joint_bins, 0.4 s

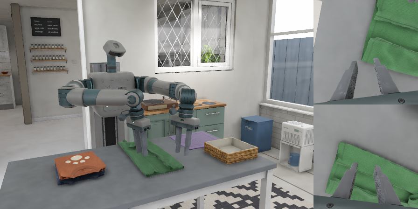R joints 92 19 -90 69 -83 86 -51, 730 -81 86, -1 12 -99, -98 -19 -1, 38. L joints 89 6 -82 37 88 -91 -39, 813 85 83, 0 -10 -99, -93 -35 4, 38. Torso joints 581. Base. Camera 1739 -518 517, -87 45 -19, 46 89 -1

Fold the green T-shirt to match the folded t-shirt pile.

122 102 129 60 129 126 116 75 124 125 124 123 134 135 74 75 130 128 128 128
